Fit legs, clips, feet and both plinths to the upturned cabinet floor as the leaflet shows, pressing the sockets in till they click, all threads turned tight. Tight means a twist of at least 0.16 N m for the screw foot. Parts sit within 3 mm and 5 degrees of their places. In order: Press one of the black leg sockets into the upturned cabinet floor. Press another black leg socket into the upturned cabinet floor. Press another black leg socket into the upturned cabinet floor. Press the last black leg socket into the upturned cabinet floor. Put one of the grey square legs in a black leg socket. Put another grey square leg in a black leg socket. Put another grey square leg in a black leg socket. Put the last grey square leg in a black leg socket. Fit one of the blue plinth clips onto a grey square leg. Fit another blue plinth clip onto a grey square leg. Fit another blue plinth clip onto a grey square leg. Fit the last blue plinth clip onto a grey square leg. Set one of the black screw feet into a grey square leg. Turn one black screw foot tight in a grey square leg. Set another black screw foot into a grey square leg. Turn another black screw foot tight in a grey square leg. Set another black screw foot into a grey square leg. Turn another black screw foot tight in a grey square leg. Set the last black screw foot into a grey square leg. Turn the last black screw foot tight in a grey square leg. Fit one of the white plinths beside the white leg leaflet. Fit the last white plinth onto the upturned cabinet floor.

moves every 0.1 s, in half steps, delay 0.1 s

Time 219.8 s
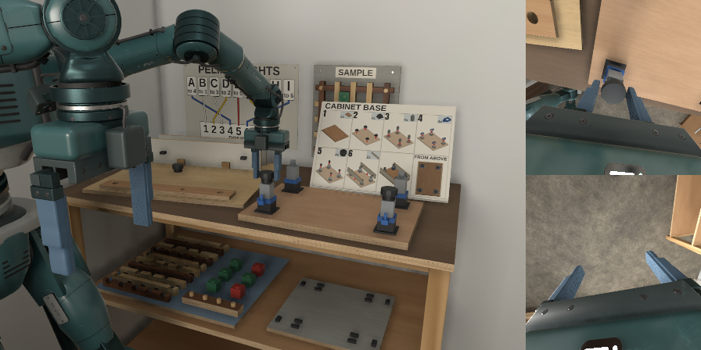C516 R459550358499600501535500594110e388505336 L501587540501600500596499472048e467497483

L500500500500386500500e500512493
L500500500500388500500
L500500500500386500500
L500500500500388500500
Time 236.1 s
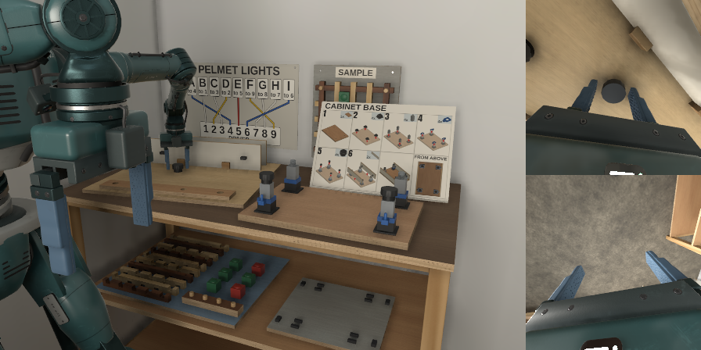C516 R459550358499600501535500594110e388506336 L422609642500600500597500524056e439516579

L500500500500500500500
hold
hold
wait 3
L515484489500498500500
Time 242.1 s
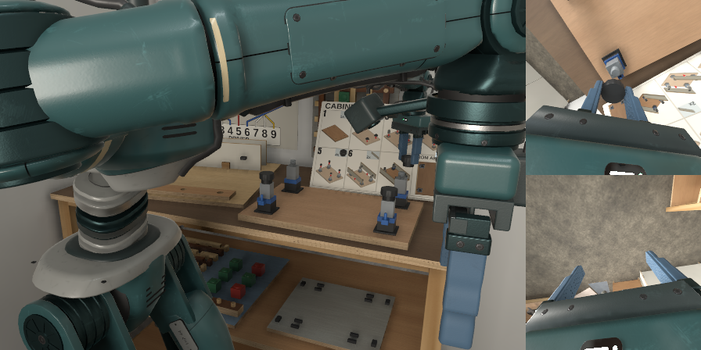C516 R537550333499600501535500594110e467506310 L598579551500600500460500592039e553510493

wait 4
L489502495
L479508491
L477512489
L483516490
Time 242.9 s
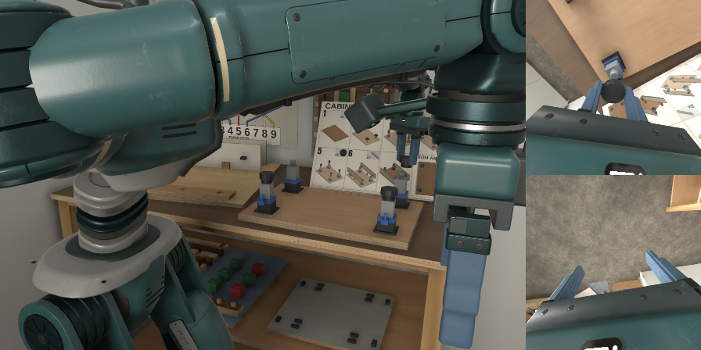C516 R537550333499600500535500594110e467506310 L596580550500600500460500592039e553510491

L489518495500502500500
L497516500
L500514500
L500516500
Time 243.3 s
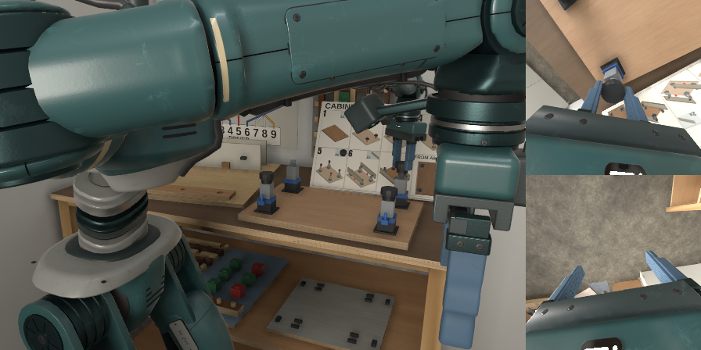C516 R537550333499600501535500594110e467506310 L594583549500600500461500592039e553511488

L500516500
L500514500
L501510502
hold
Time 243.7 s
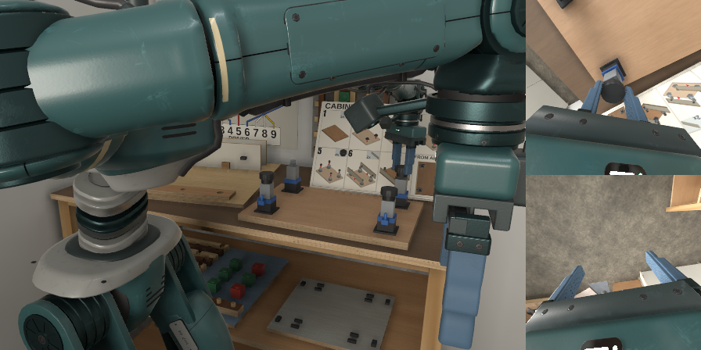C516 R537550333499600501535500594110e467506310 L594586549500600500461500592039e553512489

hold
L500510500500544500500
L500510500500588500500
L500510500500608500500
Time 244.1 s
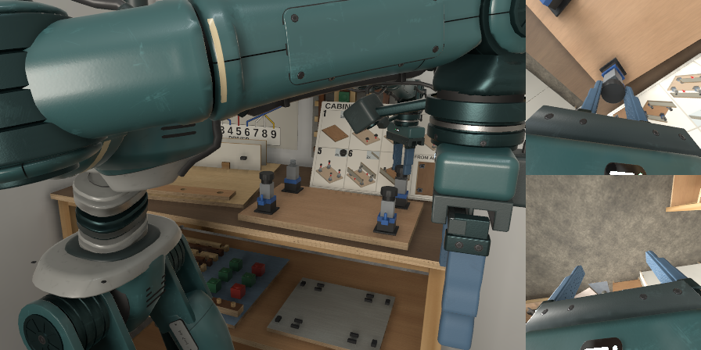C516 R537551333499600501535500594110e467506310 L594586549500600500481500598039e553512489

L501510502500612500500
L500510500500610500500
L502510499498612501500
L502510499498610501500
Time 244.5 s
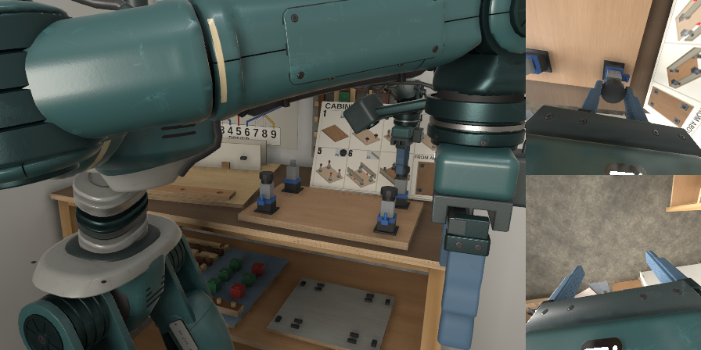C516 R537551333499600501535500594110e467506310 L594586549500600500557499582039e553511489

L500510500498612501500e497488507
L499510498498612501500e499486508
L499510498498612501500e499488508
L499510498498610501500e499490508
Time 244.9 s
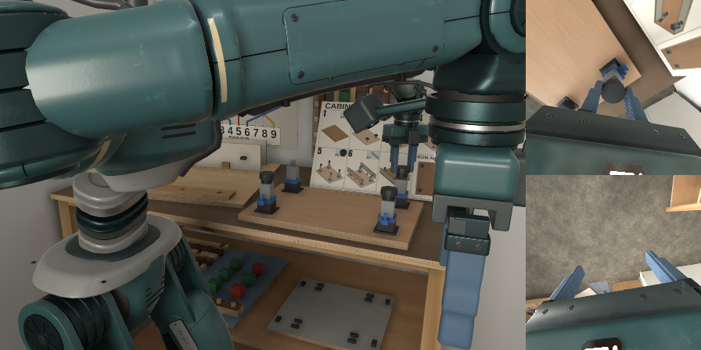C516 R537550333499600501535500594110e467506310 L594586549500600501599500515039e553508490

L499510498498610501500e499490508
L499510498498612501500e498488511
L497510500498612501500
L497510500498610501500
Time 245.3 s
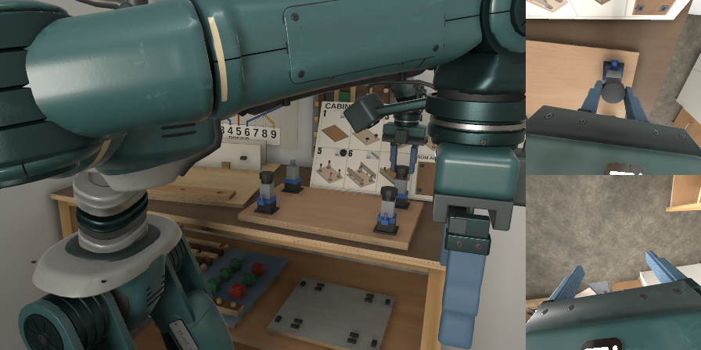C516 R537550333499600501535500594110e467505310 L594586549501600500579500438039e553505492

L497510500500610503500
L497510500500610503500
L496510501500610503500
L496510501500612503500
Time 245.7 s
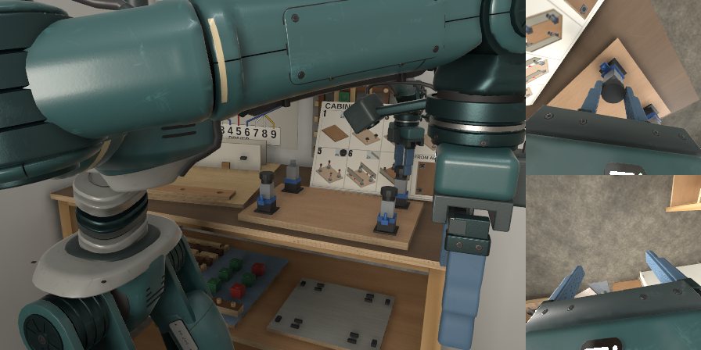C516 R537551333499600501535500594110e467506310 L594586549501600500511500401039e552502494

L497510502500612503500
L497510502500612503500
L497510502498610501500
L497510502500610500500
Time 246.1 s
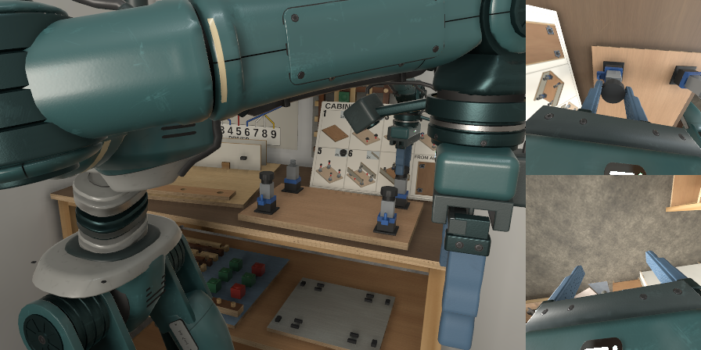C516 R537550333499600501535500594110e467506310 L594586548500600500435500424039e551499497

L497510502500610500500
L498510504501612502500
L500510503501596502510
L500510503500520500500
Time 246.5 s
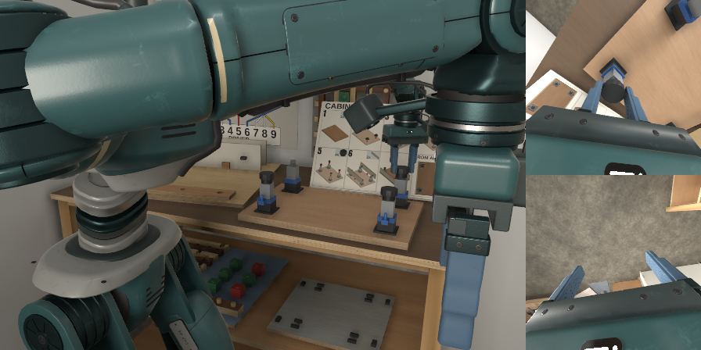C516 R537550333499600501535500594110e467506310 L594586548500600500400500494039e550495500

L500508503500438500500
L500500500500396500500
L499498498500388500500
L500500500500386500500
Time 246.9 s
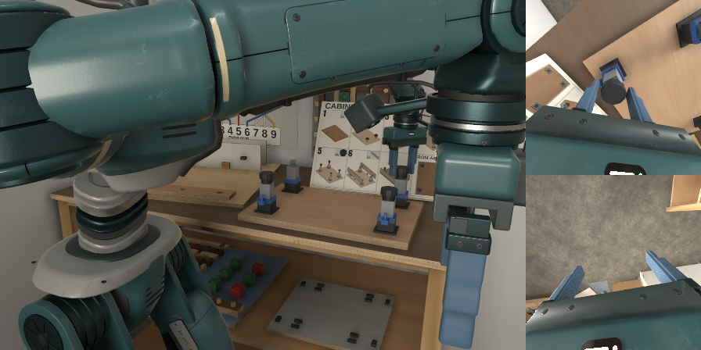C516 R537550333499600501535500594110e467506310 L594587549500600500412500453049e550497499

L500502500500386500500
L500500500500388500500
L500500500501388502500
L500500500501388502500e503512490
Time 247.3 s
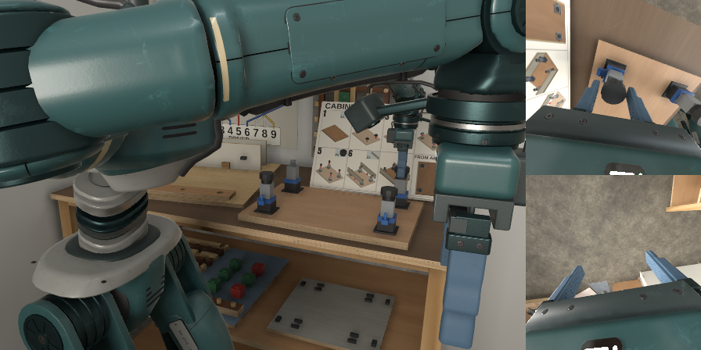C516 R537550333499600501535500594110e467506310 L594587549500600499476499403049e552501496

L500500500502386499500
L500500500502386499500
L500500500500388500500
L502500499500388500500
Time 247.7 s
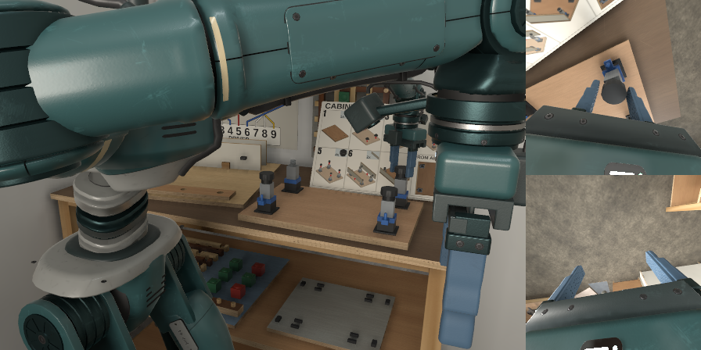C516 R537550333499600501535500594110e467505310 L594587549500600500556500417049e552504493

L500502500500386500500
L500500500500388500500
L500500500500388500500
L500500500500386500500
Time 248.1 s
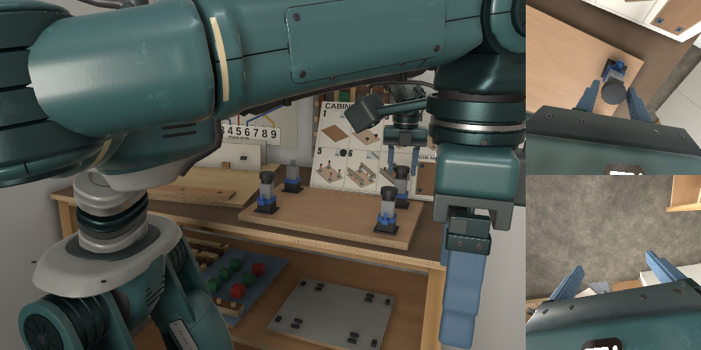C516 R537550333499600501535500594110e467505310 L594587549500600500599500485049e553507491

L500500500500388500500
L500500500500388500500
L500500500501386502500
L500500500501386502500
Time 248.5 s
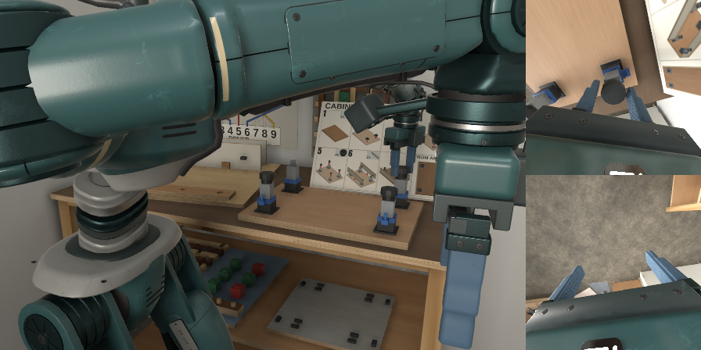C516 R537550333499600501535500594110e467505310 L594587549500600500577500563049e553510490

L500502500500388500500
L500500500500388500500
L500500500500386500500
L500500500500388500500
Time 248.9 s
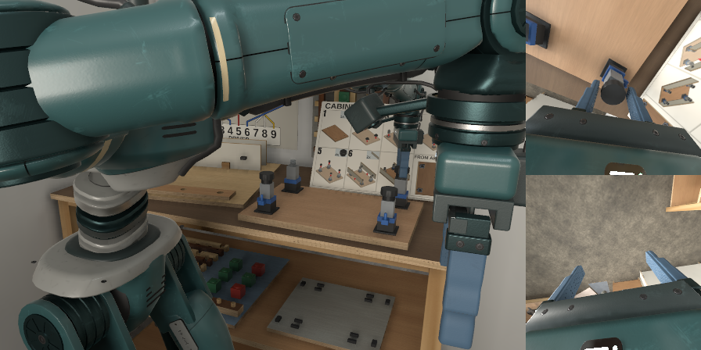C516 R537550333499600501535500594110e467505310 L594587549500600500505500600049e553513489

L500500500500396500500e499500498
L500500500500432500500
hold
hold
